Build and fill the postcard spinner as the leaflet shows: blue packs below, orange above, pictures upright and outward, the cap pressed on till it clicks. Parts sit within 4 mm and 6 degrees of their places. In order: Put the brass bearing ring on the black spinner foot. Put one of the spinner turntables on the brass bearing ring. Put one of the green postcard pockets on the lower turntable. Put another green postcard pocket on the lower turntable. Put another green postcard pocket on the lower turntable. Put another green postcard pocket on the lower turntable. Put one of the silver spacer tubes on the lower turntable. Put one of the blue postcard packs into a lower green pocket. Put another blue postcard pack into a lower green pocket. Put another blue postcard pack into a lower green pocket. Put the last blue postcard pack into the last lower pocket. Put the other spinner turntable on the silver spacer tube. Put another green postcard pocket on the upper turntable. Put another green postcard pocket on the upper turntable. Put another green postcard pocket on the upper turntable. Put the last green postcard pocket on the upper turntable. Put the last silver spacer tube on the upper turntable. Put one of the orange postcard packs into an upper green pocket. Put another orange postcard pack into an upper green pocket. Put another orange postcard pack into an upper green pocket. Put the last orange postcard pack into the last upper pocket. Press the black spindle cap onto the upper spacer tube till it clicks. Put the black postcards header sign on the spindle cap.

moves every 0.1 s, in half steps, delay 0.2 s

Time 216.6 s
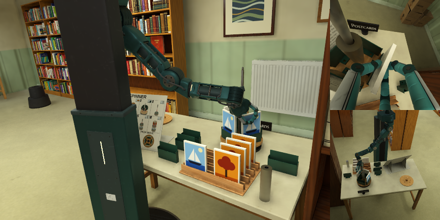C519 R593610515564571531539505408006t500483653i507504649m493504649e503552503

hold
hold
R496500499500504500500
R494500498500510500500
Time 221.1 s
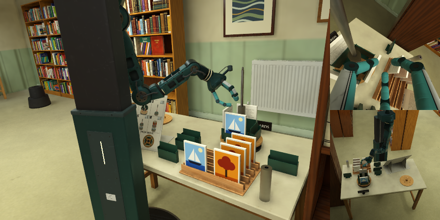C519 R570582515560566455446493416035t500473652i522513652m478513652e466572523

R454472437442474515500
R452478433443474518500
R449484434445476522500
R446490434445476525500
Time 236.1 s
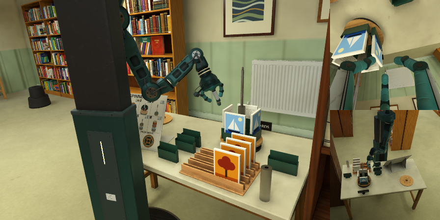C519 R555592549527588538468471590050t500466653i529517652m471516653e478569528

R471526622485440504500
R464526619485442504500
R458526617486442502500
R450524614486444502500
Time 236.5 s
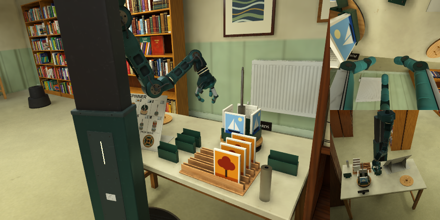C519 R549597572510593535438478575050t500466653i529517652m471516653e479567537

R442524611487444501500
R436522607490444500500
R428522604490446500500
R422520599490446500500
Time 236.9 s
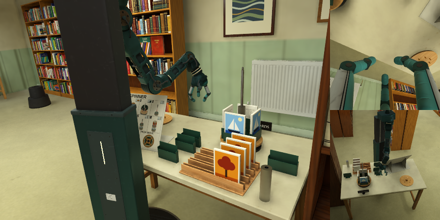C519 R537602595496596527412484546050t500466653i529517652m471516653e477565546

R415522594491446499500
R410520588491448499500
R404518582492448497500
R399518575492448497500
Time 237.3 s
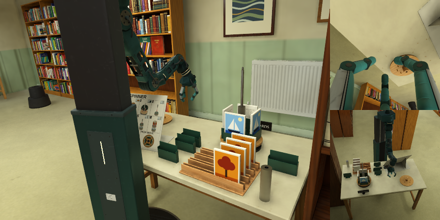C519 R519607615488598515401487510050t500466653i529517652m471516653e472564555

R394520569495448496500
R390520564495448496500
R389522558495446494500
R390526557497444490500
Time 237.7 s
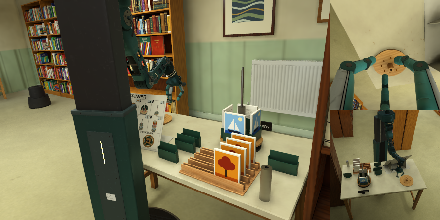C519 R497611630487599505404489472050t500466653i529517652m471516653e464563561

R394534555498446489500
R419546548501454486500
R448554541502462487500
R477552525503476492500
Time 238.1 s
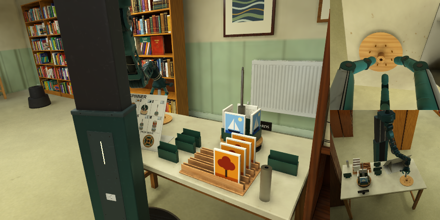C519 R476619641496600499421496439050t500466653i529517652m471516653e456561565

R492540511
R502522501503500500500
hold
hold
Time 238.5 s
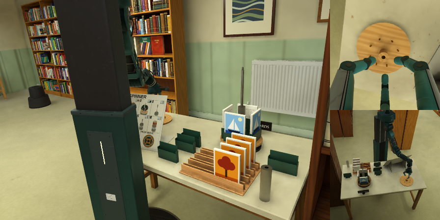C519 R473627644500600500428499430050t500466653i529517652m471516653e454560567

hold
R500512503
R502528504
R503542507
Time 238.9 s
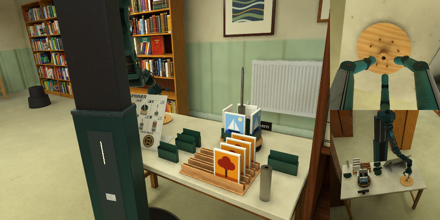C519 R473629645500600500428500431050t500466653i529517652m471516653e454560567

R504550505501500498500t500504500i498499500m503498500
R502546501t500504499i497498499m504498499
R500536500t500509497i490494496m510494496
R498526499t500501500i499500500m501500500
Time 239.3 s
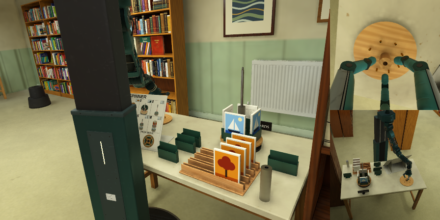C519 R473638645500600500428500431044t500470652i527516652m474515652e455558571

R500514500t500504499i495497499m505497499
R500508500t500507498i492496497m508495497
Rt500499501i501501501m498501501
R500500500i504502502m495503502
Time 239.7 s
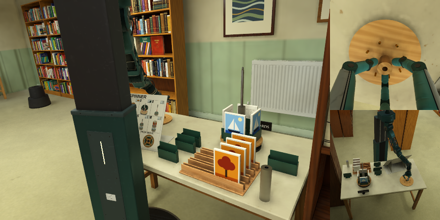C519 R473641645500600500428500431033t500475651i522513651m479512651e455556573

Rt500494502
Rt500501500i500500501m500500501
Rt500505500i496498500m504498500
R500502500m505497500
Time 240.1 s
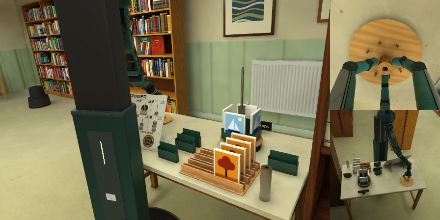C519 R473641645500600500428500431040t500472652i525514653m475514653e455556573

Rt500505500i496497500m505497500
Rt500505500i496498500m505497500
Rt500501499i499499499m502499499
Rt500507497i491495496m509495496
Rt500513494i483490491m517491491
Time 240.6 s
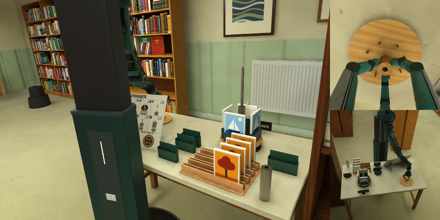C519 R473641645500600500428500431031t500477653i522513653m479512653e455556573

Rt500517492i479488489m521488488
hold
Ri481489490
Rm519489489
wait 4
R500496500
hold
hold
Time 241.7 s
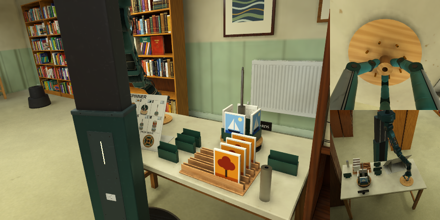C519 R473642645500600500428500431028t500478652i520512652m481511652e455556573

hold
R500488500
R503474500
R506452499
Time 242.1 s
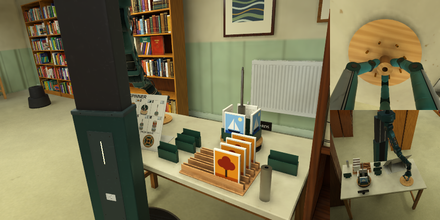C519 R473641645500600500428500431028t500478652i520512652m481511652e455557573

R512434494498502499500
R534416483496506499500
R560410472493508500500
R578410460491510499500
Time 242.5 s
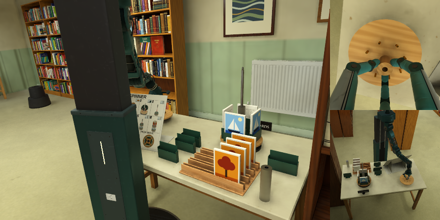C519 R477628644501600499427500432028t500478652i520512652m481511652e455560568

R584414455490512497500
R586418449487514498500
R586418449488514499500
R585418447488514499500
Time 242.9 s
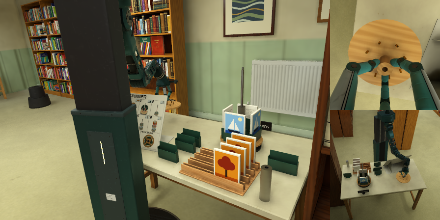C519 R494610635502600492421497438028t500478652i520512652m481511652e461561565

R585416447490514497500
R585416450491514499500
R585416450491514499500
R585416450493516500500
